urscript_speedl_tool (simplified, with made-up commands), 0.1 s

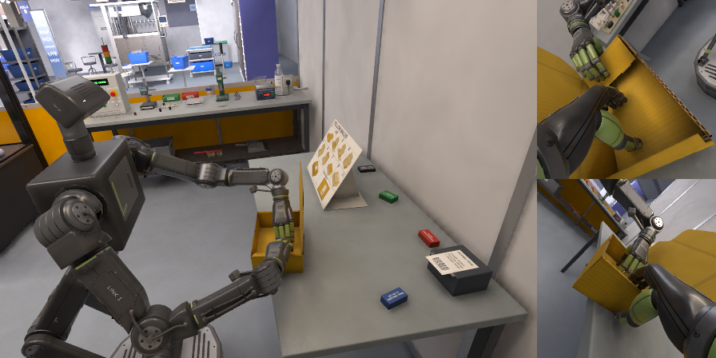R -16 712 752, 22 86 45, 5 -48 88, 58, tips 15 13 125, 21 87 125, 4 86 125, -12 82 122, -27 80 109. L -5 733 909, 11 99 0, 7 0 100, 79, tips 15 -1 125, 20 -95 124, 4 -94 125, -12 -95 122, -27 -92 108. Base. Camera 1530, -4 47 88, 100 8 0

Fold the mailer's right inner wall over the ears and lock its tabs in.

right: speedl(in_tool([-0.007, -0.003, 0.001, 0.31, 0.03, -0.06]), a=5)
right: rq_move(112)
right: set_thumb([0.000, 0.000, 0.000])
right: set_index([0.000, 0.000, 0.000])
right: set_middle([0.000, 0.000, 0.000])
right: set_ring([0.000, 0.000, 0.000])
right: set_little([0.000, -0.014, 0.000])
left: speedl(in_tool([0.000, 0.000, 0.000, 0.00, 0.00, 0.00]), a=5)
left: rq_move(46)
left: set_thumb([0.000, 0.000, 0.000])
left: set_index([0.000, 0.000, 0.000])
left: set_middle([0.000, 0.000, 0.000])
left: set_ring([0.000, 0.000, 0.000])
left: set_little([0.000, 0.000, 0.000])
set_base([0.000, 0.000, 0.00])
